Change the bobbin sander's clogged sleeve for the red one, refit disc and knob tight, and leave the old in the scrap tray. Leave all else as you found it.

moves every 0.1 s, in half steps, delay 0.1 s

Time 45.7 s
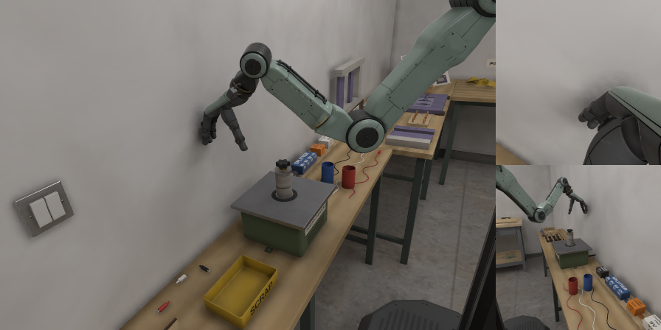C527 R472589460500600500416500555116t519487648i527625649m505626650r484626645e568584448

hold
R500494500
R500480500e500482500
R500466500e500464500
R500460500e503458500
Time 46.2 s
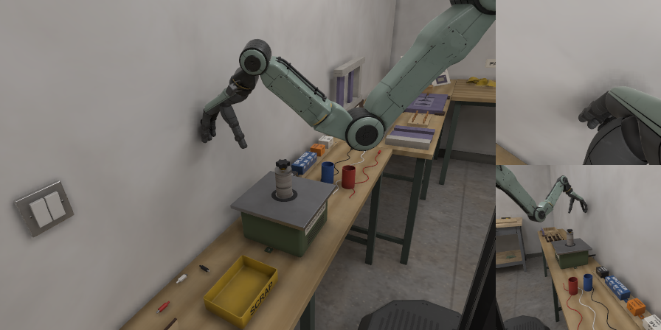C527 R472586460500600500416500554116t519487648i527625649m505626650r484626645e568582448

R503466500e503464500
R501480499e503478500
hold
hold
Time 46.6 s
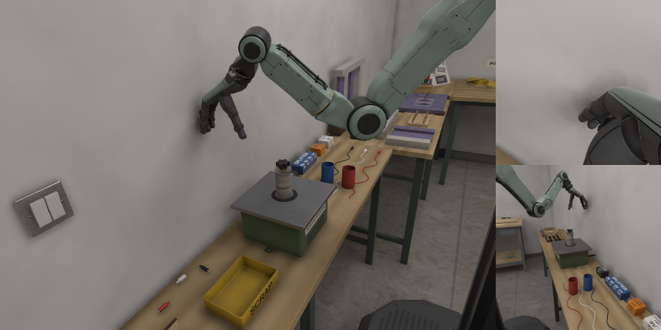C527 R473580460500600500416500554116t519487648i527625649m505626650r484626645e568575448

R499500501
hold
hold
Rm500498500
Ri497500500m500477498r500488501
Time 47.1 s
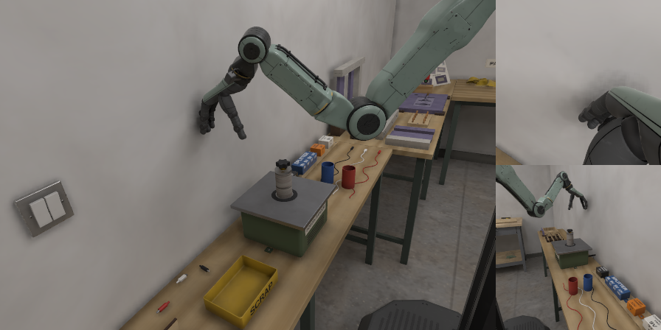C527 R472580460500600500416500554116t519487648i527625649m505626650r484626645e568575448

Ri495500500m501448482r500451492
Ri493500499m502435455r502430465
Rm502453449r503440438
Rm502479464r504471444
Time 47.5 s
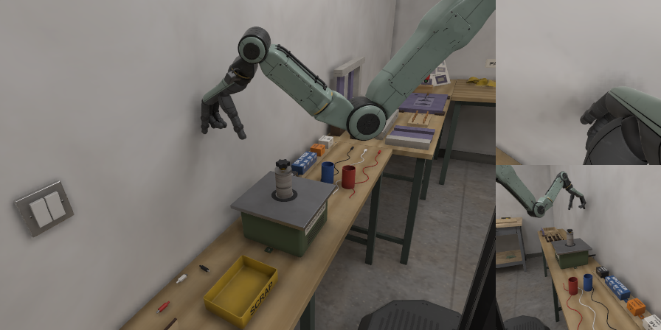C527 R472580460500600500416500555087t519487648i521622649m506563619r484564625e568575448

hold
Rm500498492r500500491
Ri500501500m500500494r500500498
R513504505t500503501i500497500
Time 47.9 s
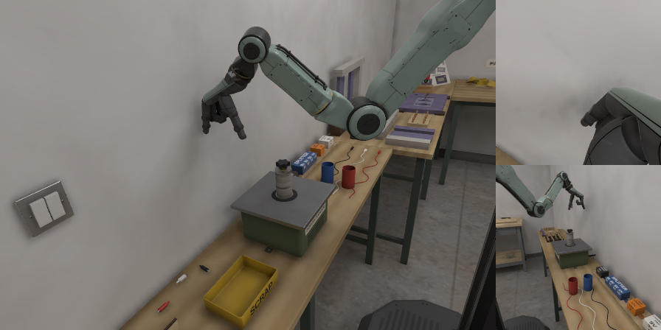C527 R472580460500600500416500554081t520487647i520621650m508552593r487548580e568575448

R531508510t500507501i500494500
R554516518t500510501i500491500
R575524526t500511500i500490500
R588528531500498500500t500510500i500490500
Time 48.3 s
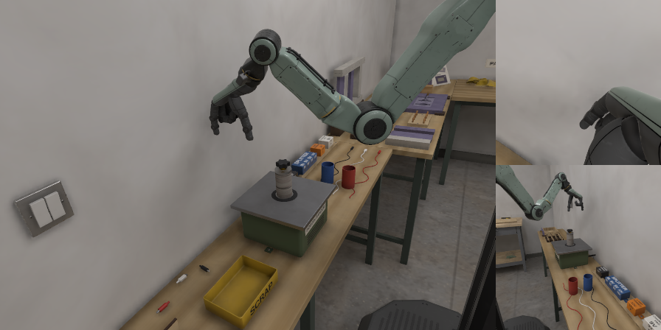C527 R481583463500600500416500554068t520496649i520613650m508553590r487548580e574579449

R594528531t500510500i500489500
R594530531t500511500i500489500
R594530531t500512500i500495500
R591528531t500511500i500495500
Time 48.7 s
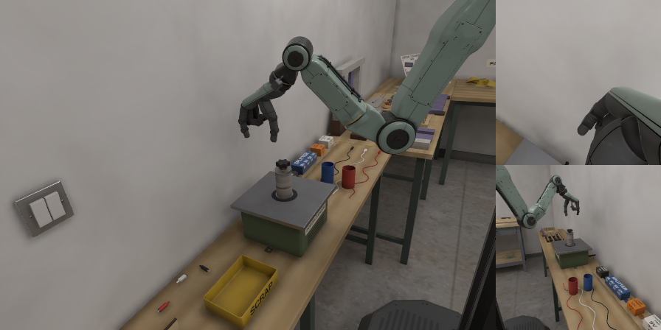C527 R501589469499600500416499554048t520509649i520599650m508553590r487548580e591589452

R587528529500498497500t500503500i500494500r500500499
R571524524t501517498i502478497m500500497r500500497
R552518518t499500500i500499500m500500499r499500500
R528510510t500506500i500498500
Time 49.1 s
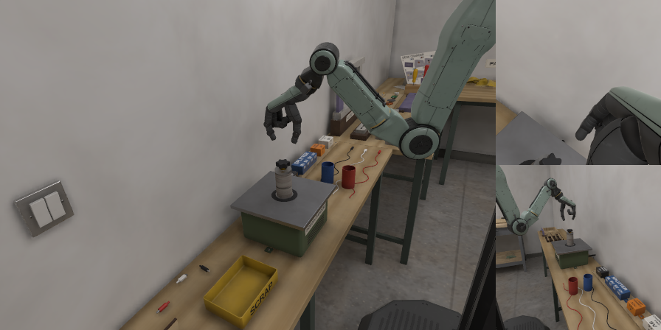C527 R518594475499600500415499553028t520522648i521585649m508553588r487548578e608595453

R510504505t499494501i498511501m500500502r500500501
Rt500497500i499505500
hold
Rt500501500i500499500
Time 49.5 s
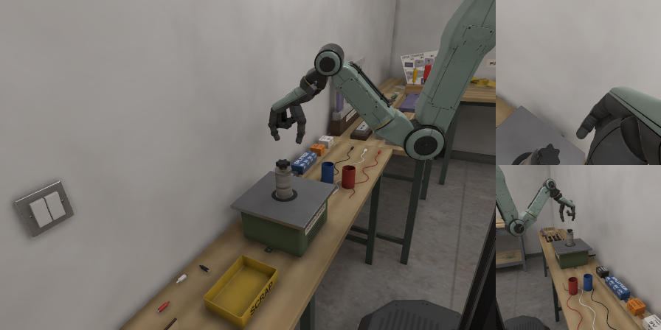C527 R521595476500600500415500553036t519518649i520594650m508553590r487548579e612596453

R499510499t500501500i500499500
R493526498
R485544498500502500500
R479560498
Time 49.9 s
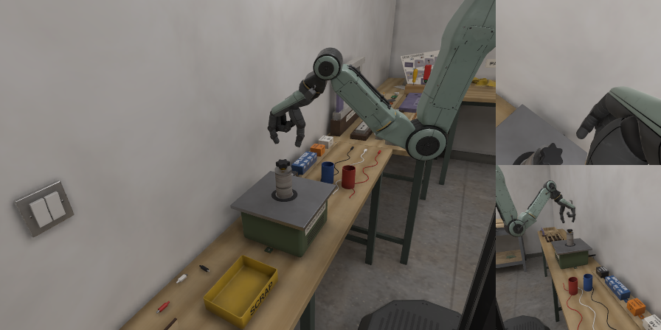C527 R520599476500600500415500553035t519519649i520593650m508553590r487548579e613596452

R482566498500502500500
R489560497
R496546498
R500534500
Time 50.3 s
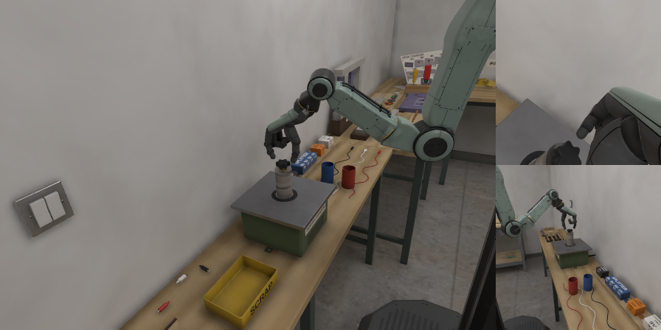C527 R516612475501600500416501554035t519519649i520593650m508553590r487548579e617597451

R500520500
R500508500
R500502500
hold
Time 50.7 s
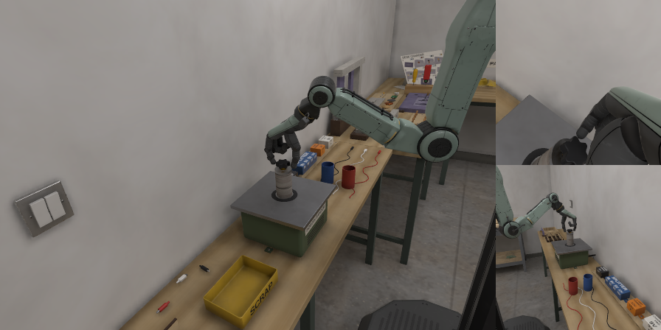C527 R516616475500600500416500554035t519519649i520593650m508553590r487548579e620597451

hold
Rt500503500i500496500
Rt500507500i500493500
Rt500510500i500490500
Rt500511500i501489500
Rt500510500i501490500
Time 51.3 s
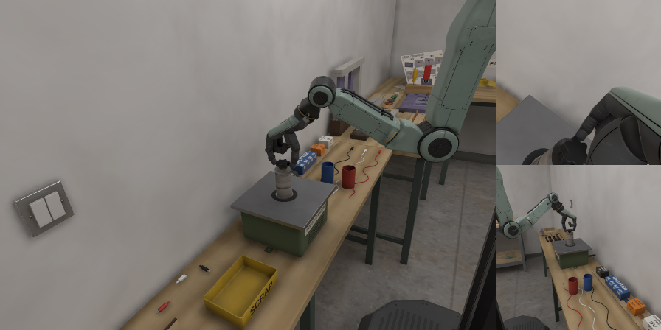C527 R516616475500600500416500554026t520525649i520587650m508553590r487548579e620597451

Rt501508498i501490498m500500498r500500499
Rt502525492i504474491m500500496r500500497
Rt504540484i507459483r500500496
R500500500500482500500t505541483i508459482m500500496
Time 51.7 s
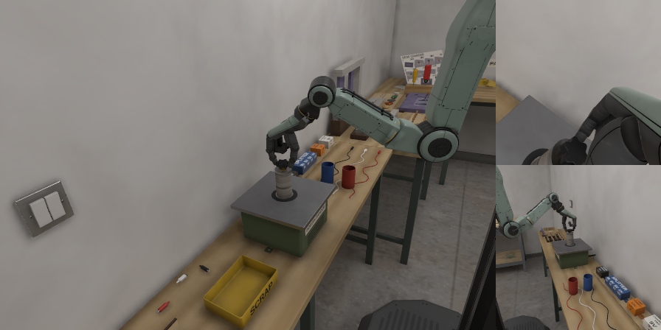C527 R516616475500600500416500554020t520529649i520583650m508553588r487548578e620597451

R500498500500454500500t505544482i508456481m500500496r500500497
R500498500499436501500m500500496r500500497
R500498500499430501500m500500496r500500497
R500498500500430500500m500500496r500501497
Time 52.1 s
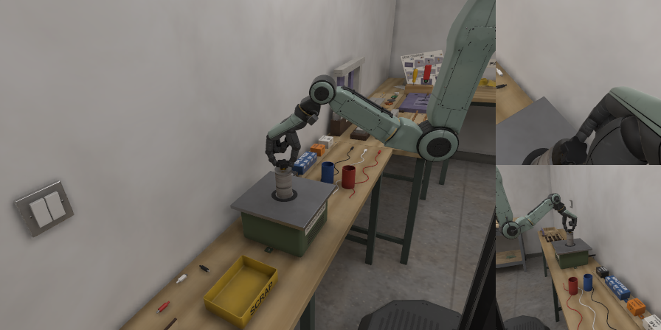C527 R516616475500600500404500527018t520531648i520583650m508553583r487548574e621597452

R500500500500430500500m500500496r500501497
R500498500500436500500
R501498501500460500500m500501497r500501497
hold
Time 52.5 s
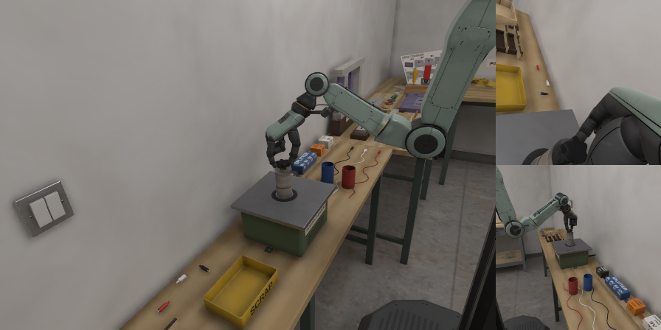C527 R516616475500600500403500476018t520531648i520583650m508553578r487549570e615596456

hold
Rr500502499
hold
Rt502531490i505467489r500501500
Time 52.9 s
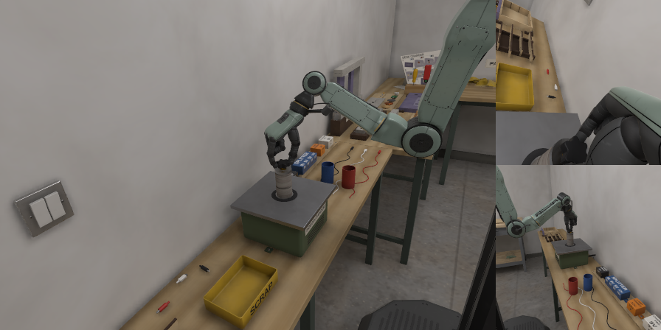C527 R516616475500600500404500471019t520531648i520583650m508554576r487552568e614596457

R507496502t500509498i501490498r500499500
R514496503t500499500i500501500
R521498505r500499500
R527500508t500498500i500498499
R529502508t500497500
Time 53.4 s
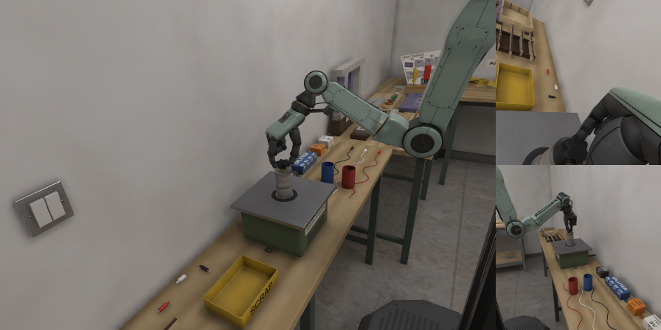C527 R518616476500600500404500470022t520531648i519591651m508554576r487551568e616596457

R528504507t500496500i501492499
R529504506499502499500t500491500i502490499m500499504r500499504
R535504503499504499500t500490500i502490499m500500507r500499506
R537504499500504497500t500489501i503489500m500500507r500499506
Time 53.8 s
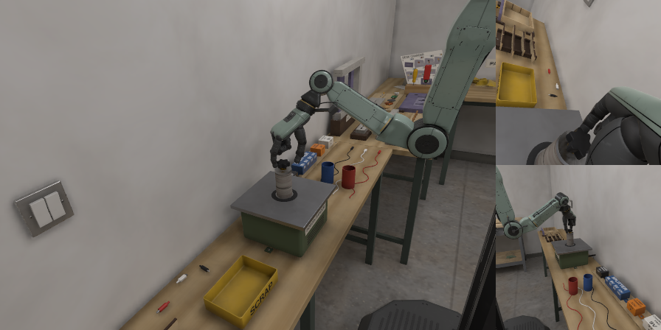C527 R521616476499600500404499471034t520526648i518605650m508553577r487550569e619597456

R537502493500506497500t500489501i503486501m500500507r500499507
R533502489500508497500t500489500i503484502m500499506r500499506
R532502490500508497500t500489500i501484503m500499505
R530502494501510499500t499489500i498487503m500500503r500500502
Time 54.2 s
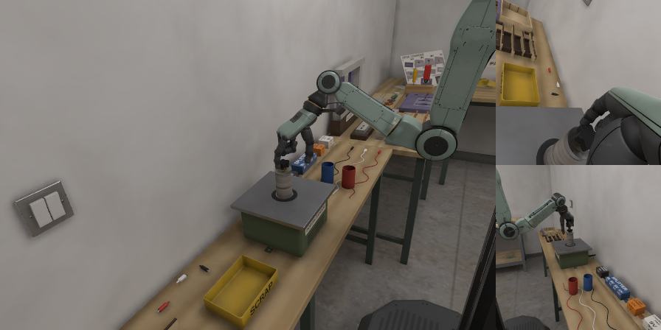C527 R526616474499600500403499475053t520513649i522616649m508553586r487548578e624597453

R527504500501512499500t499490500i497491503
R521504505499512499500i497495502m500500501
R517502509499512499500i496499501
R512502513501512499500i496501500
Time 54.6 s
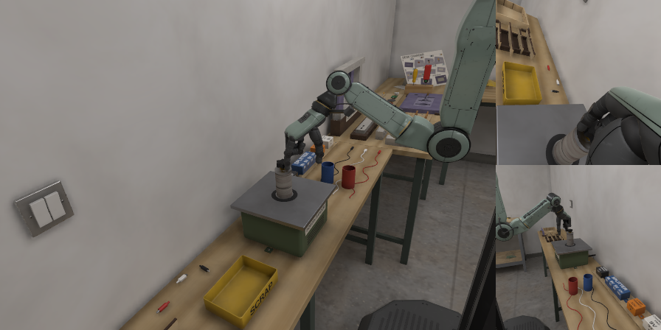C527 R532616473500600499402499480061t519500649i523608652m508553589r487548579e630598450

R511502517501512499500i495503499
R509500524501514499500i494505498
R503500530500514500500i494507497
R496500528500514500500i495510496
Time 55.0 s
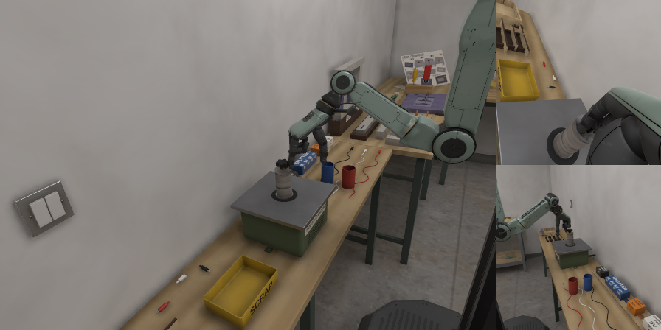C527 R535616475500600500401500487060t519500649i521605653m508552590r487548579e632598449

R492500521500512500500i496513496
R487500515501512499500i497516496
R483500511503512500500i499517497
R477500505501510501500i500518497
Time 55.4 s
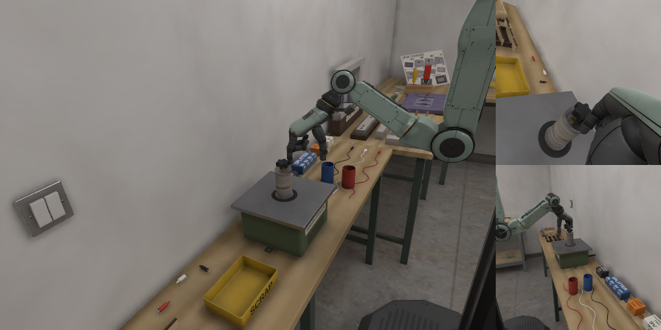C527 R535616480500600500400500495061t519499649i517606650m508552590r487548579e631598450

R476500498500510500500i501517497
R476500489500508500500i502514497
R480500481500508500500i503509498
R483500475500508500500i504504499
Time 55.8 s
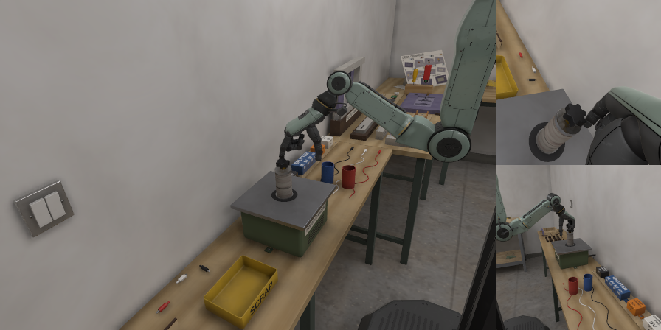C527 R531616481500600500400500504069t519499649i515622648m508552590r487548579e630598450

R487500471500508500500i505499501
R491500470500506500500i505495502
R493500469500506500500i505491503
R500500467500508500500i504488504
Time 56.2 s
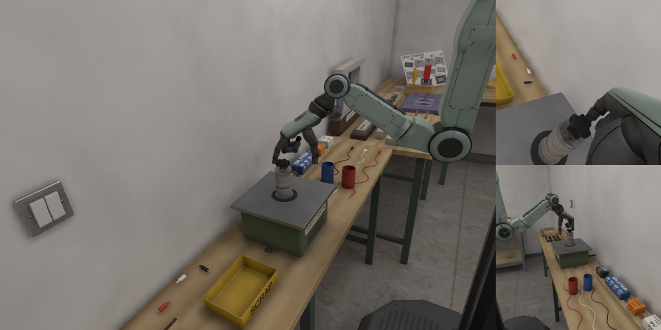C527 R527616476500600500401500511072t519499649i518629646m508552590r487548579e629598450

R506500471500508500500i503487504
R511500474500508500500i502486504
R515502478500508500500i500485504
R516502485500510500500i499485503
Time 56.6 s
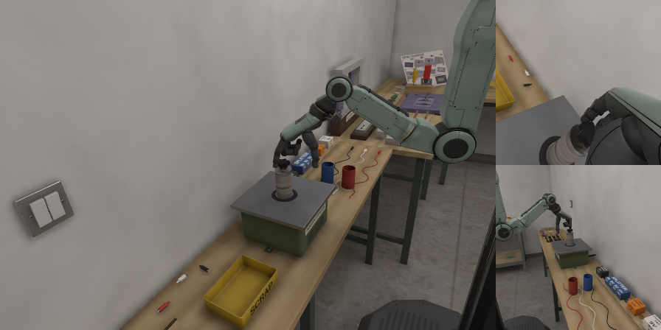C527 R527616469500600500401500517070t519499649i523623648m508552590r487548579e632598449

R517502492500510500500i498487503
R521502500499510499500i498489502
R521502505499512499500
R519502512501512499500i497496500
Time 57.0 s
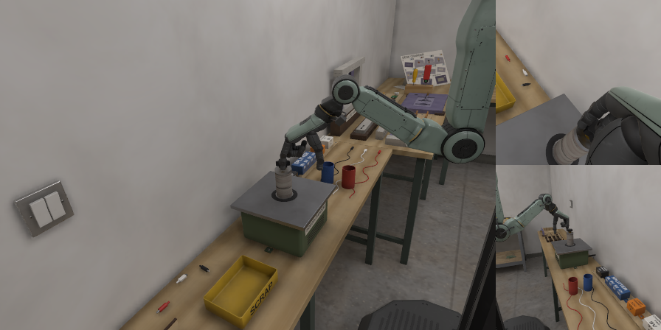C527 R530616466499600500403499523064t519499649i524611652m508552590r487548579e636598448

R518500519501512499500i495500499
R513500523500512500500i494504498
R508502523500512500500i495508498
R502502523501512499500i495511498
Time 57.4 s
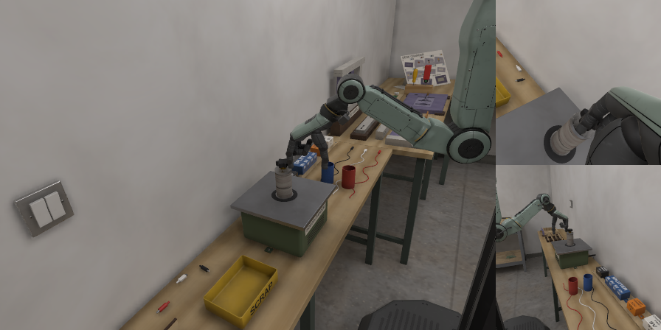C527 R534616469500600500404500530060t519499649i521603652m508552590r487548579e639598447

R495500521501512499500i496514497
R491500517500512500500i496516497
R487500512500510500500i499517497
R486500508500508500500i500518497
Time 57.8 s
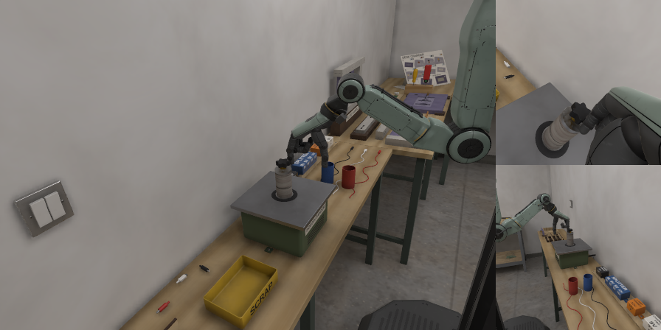C527 R534616473500600500407500537061t519499649i517606651m508552590r487548579e638598447

R486500502i501515497
R489500500i502511497
Ri503508498
Ri504504499
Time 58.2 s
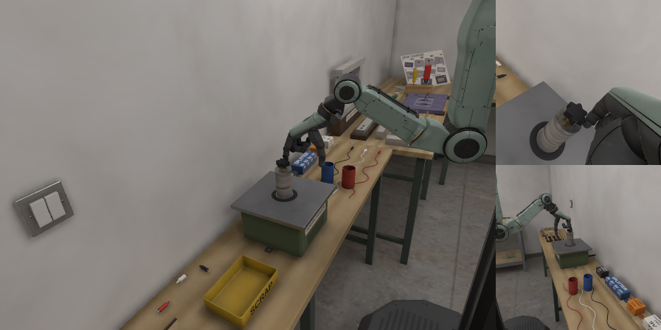C527 R533616474500600500409500541068t519499649i515620648m508552590r487548579e636598448

Ri505501500
R497498494500498500500i506499501
R496498496i507497502
R493500495500500500500i507496502
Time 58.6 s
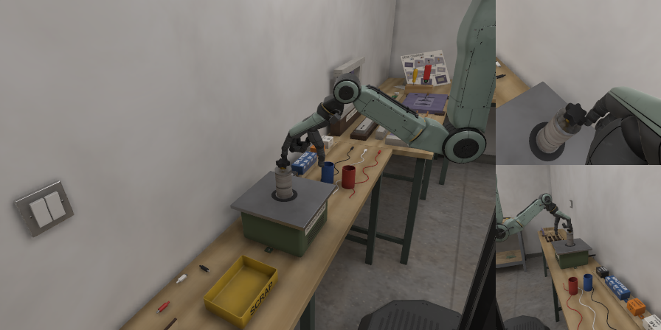C527 R533616474500600500409500542070t519499649i516623647m508552590r487548579e636598448

R490500493i506495502
R486500488500500500500i506495502
R481500485500502500500
R474500480500504500500i506496502
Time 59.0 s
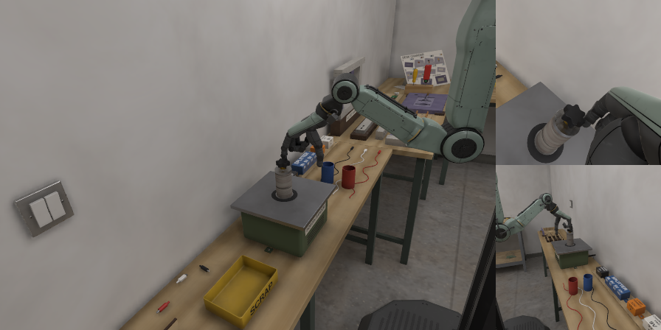C527 R531616475500600500411500545067t519499649i518618649m508552590r487548579e635598448

R471500472500504500500
R475502466500504500500i507494502
R479500462500504500500i507489503
R489500461501504499500i505486504
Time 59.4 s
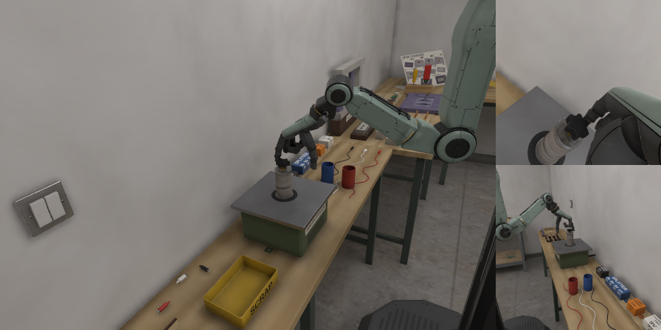C527 R526616472500600500414500551071t519499649i520625648m508552590r487548579e630598449

R499500466501506499500i502484503
R503500473500508500500i499484503
R507502478500508500500i498486502
R512502484500510500500i497490501
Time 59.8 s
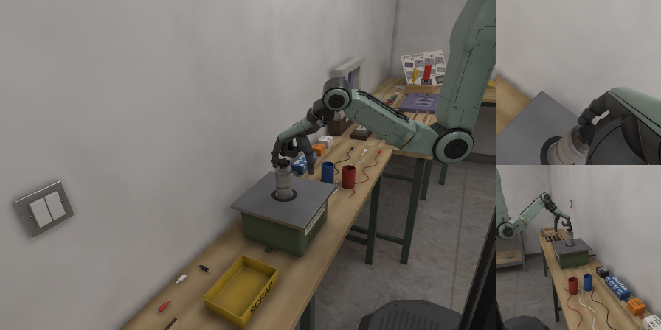C527 R523615465500600500417500556066t519499649i526616650m508552590r487548579e628598449

R516500488499512499500i496494501
R519500494499512499500i496497500
R521500500500510500500i495499500
R524502508500510500500i495502499
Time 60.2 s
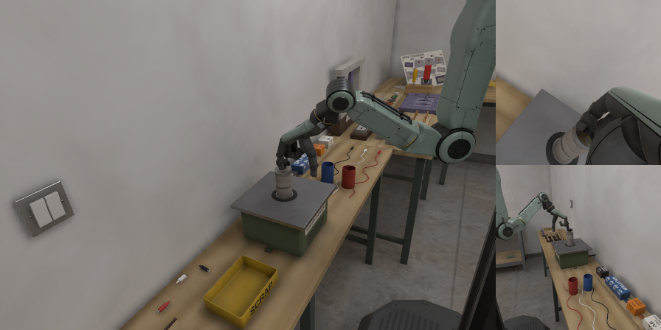C527 R526615461500600500421500561062t519499649i524608652m508552590r487548579e629598448

R523502514500512500500i496505499
R519502521501514499500i495509498
R512500522500514497500i495511498
R505500523499514499500i495514497
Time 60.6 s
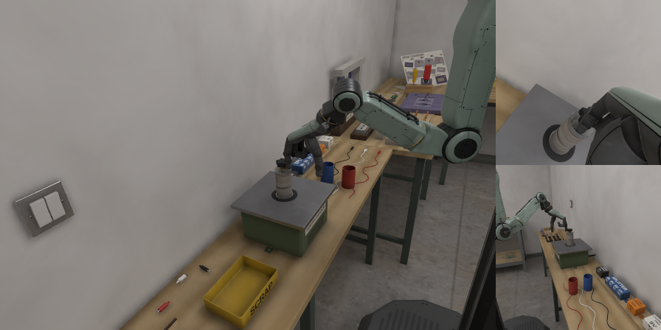C527 R530615462499600500425500566060t519499649i522604652m508552590r487548579e632598449

R496502522500512500500i496516497
R489500521500512500500i498518496
R482500516500510500500i500519496
R474500510500510500500i501517496
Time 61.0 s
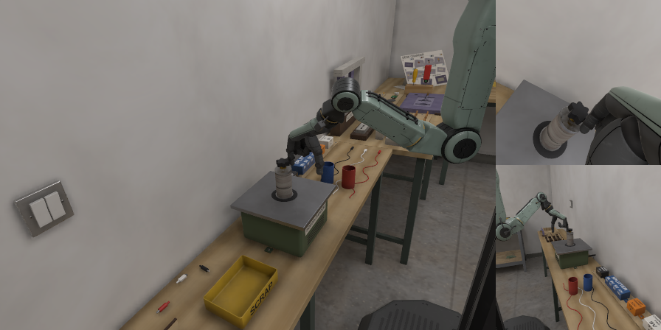C527 R532615466500600500432500573063t519499649i516609651m508552590r487548579e631598449

R467498503500510500500i502512497
R465498494500508500500i504506499
R468500489500508500500i505500501
R472500485500506500500i505495502
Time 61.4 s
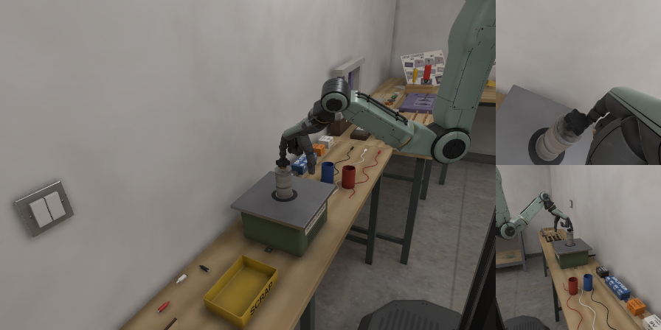C527 R526615468500600499438500579072t519499649i516627646m508552590r487548579e625598448

R472500482500506500500i505491503
R477500478500508500500i504488504
R481500474501508499500i503487504
R490500474501510499500i501486504
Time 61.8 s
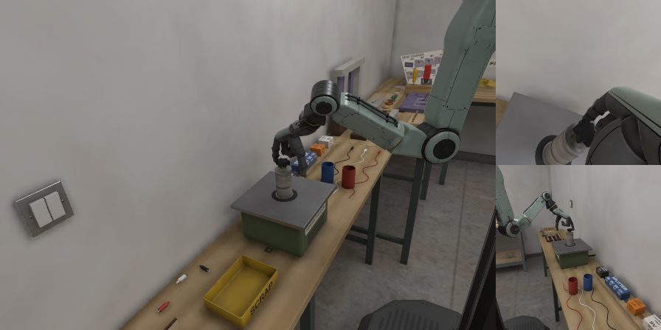C527 R520615465500600499443500582071t519499649i521626647m508552590r487548579e618597448

R497502476500510500500i500486503
R505500479500510500500i499487502
R512502484500510500500i498488502
R519502488500510500500
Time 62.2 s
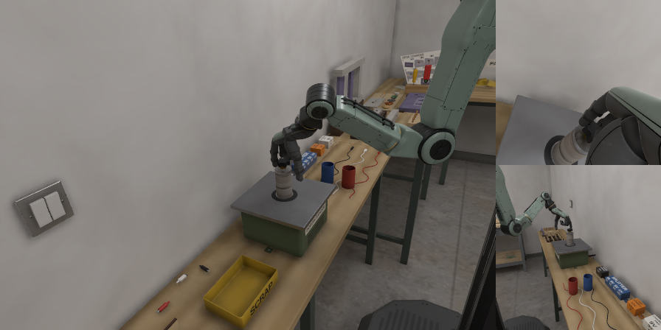C527 R518615460500600500449500586066t519499649i523616650m508552590r487548579e614596446

R523502492499512499500
R525502501499514499500i497498500
R527502508499514499500i496502499
R524500511500512500500i495507498
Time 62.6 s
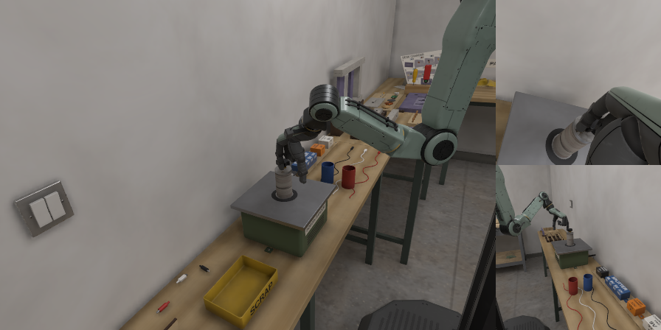C527 R522615457499600500455500589061t519499649i524605652m508552590r487548579e616596446

R519500515501512499500i494511498
R512502519500514497500i494514497
R506502521499514499500i495516497
R498500521500510500500i498518497
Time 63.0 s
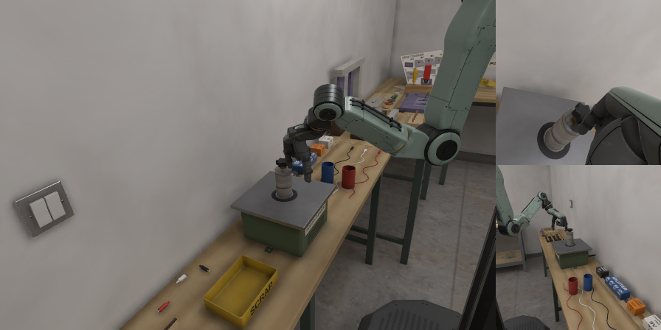C527 R526615459500600500462500593060t519499649i518604651m508552590r487548579e617597446

R492500521500508500500i500518497
R485500516500508500500i501517496
R483500511i502514496
R483498505500502500500i503509498
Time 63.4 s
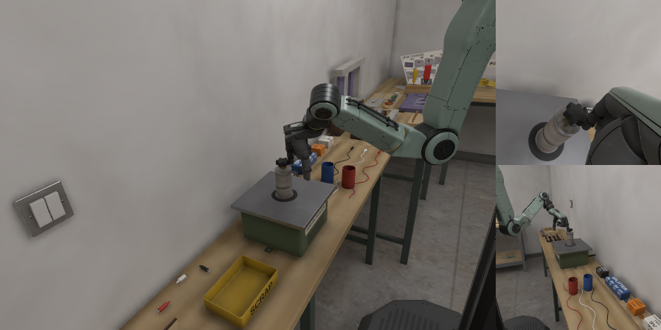C527 R526615463500600500470500595067t519499649i516618649m508552590r487548579e615596446

R490498507i504503500
R503500519i505498501
R508500533i505494502
R497500541i503493502
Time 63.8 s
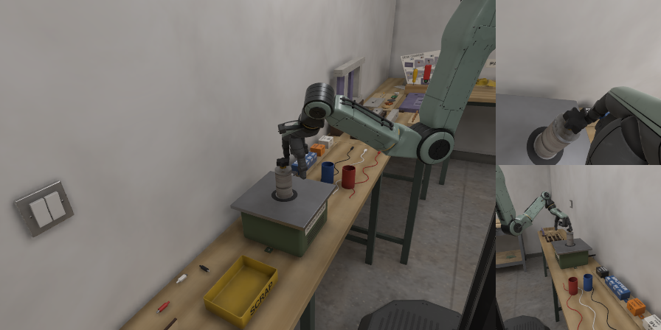C527 R525615465500600500471500596071t519499649i518626647m508552590r487548579e614596446

R476500541i500492502
R455498533i499493501
R448496523i499494501
R467498511501500501500
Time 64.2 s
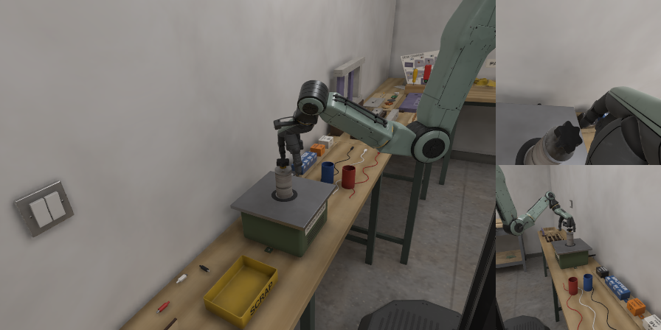C527 R520615474500600499471501596066t519499649i520616650m508552590r487548579e610595448

hold
R503498500
hold
hold
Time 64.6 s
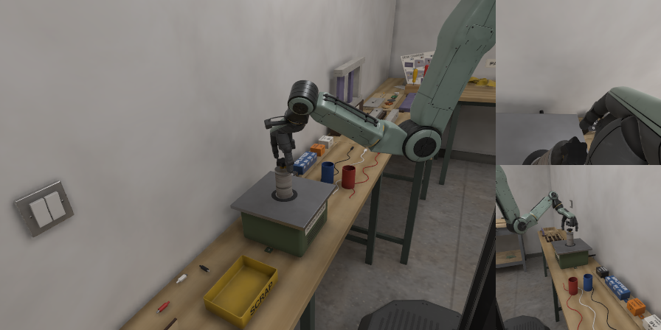C527 R516614475500600500471500596065t519499649i520613650m508552590r487548579e607594448

hold
R497502500
hold
R500500500
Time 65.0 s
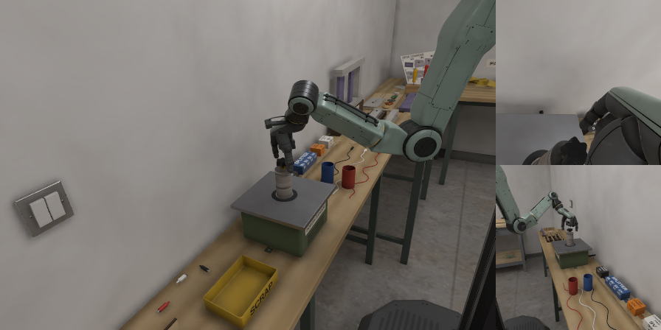C527 R516615475500600500471500596065t519499649i520613650m508552590r487548579e607594448

hold
hold
Rt500502500i499498500
Rt500505500i499495500
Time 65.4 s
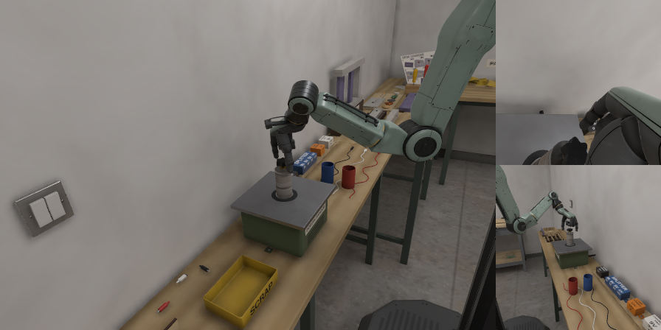C527 R516615475500600500471500596065t519499649i520613650m508552590r487548579e607594448

Rt501509500i500492500
Rt500510500i500490500
Rt500511500i500489500
Rt500511500i500489500
